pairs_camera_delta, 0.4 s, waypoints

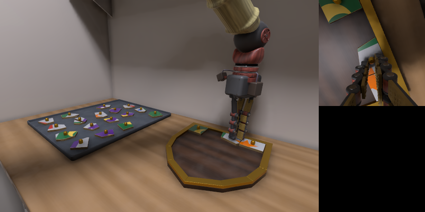R 237 83 513, -2 96 29, 87 -13 48, 11. Base. Camera 265, 1 -96 -29

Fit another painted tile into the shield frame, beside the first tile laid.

position x=+0 y=+1 z=+1 rotation rx=-0.1 ry=+0.0 rz=+0.0 grip=+13 | base forward=+0 left=+0 turn_left=+0.0
